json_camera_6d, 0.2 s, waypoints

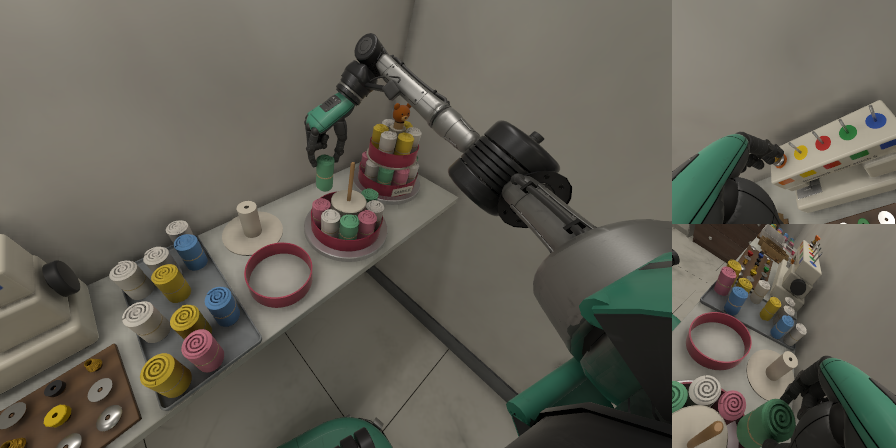R -26 -149 587, -6 70 72, -89 28 -35, 24, tips 15 19 124, 15 72 126, 7 44 69, -10 41 62, -21 39 56. L -510 89 117, -5 69 72, 81 45 -37, 96, tips 15 12 123, 21 -106 124, 4 -106 125, -13 -107 122, -28 -104 102. Base. Head -24 39. Camera 513, 5 -70 -72
{"right": {"position": [-0.026, -0.149, 0.587], "rotation": [0.442, 0.662, -0.606, -0.895, 0.278, -0.349], "gripper": 0.024, "thumb": [0.015, 0.019, 0.124], "index": [0.015, 0.072, 0.126], "middle": [0.007, 0.044, 0.069], "ring": [-0.010, 0.041, 0.062], "little": [-0.021, 0.039, 0.056]}, "left": {"position": [-0.510, 0.089, 0.117], "rotation": [0.579, -0.569, 0.583, 0.813, 0.451, -0.368], "gripper": 0.096, "thumb": [0.015, 0.012, 0.123], "index": [0.021, -0.106, 0.124], "middle": [0.004, -0.106, 0.125], "ring": [-0.013, -0.107, 0.122], "little": [-0.028, -0.104, 0.102]}, "base": [0.000, 0.000, 0.000], "head": [-0.417, 0.681]}

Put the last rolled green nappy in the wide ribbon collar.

{"right": {"position": [-0.027, -0.138, 0.605], "rotation": [0.443, 0.631, -0.637, -0.896, 0.303, -0.324], "gripper": 0.009, "thumb": [0.015, 0.023, 0.124], "index": [0.016, 0.069, 0.125], "middle": [0.006, 0.044, 0.070], "ring": [-0.010, 0.041, 0.062], "little": [-0.021, 0.039, 0.056]}, "left": {"position": [-0.510, 0.089, 0.117], "rotation": [0.579, -0.569, 0.583, 0.813, 0.451, -0.368], "gripper": 0.096, "thumb": [0.015, 0.012, 0.123], "index": [0.021, -0.106, 0.124], "middle": [0.004, -0.106, 0.125], "ring": [-0.013, -0.107, 0.122], "little": [-0.028, -0.104, 0.102]}, "base": [0.000, 0.000, 0.000], "head": [-0.418, 0.680]}
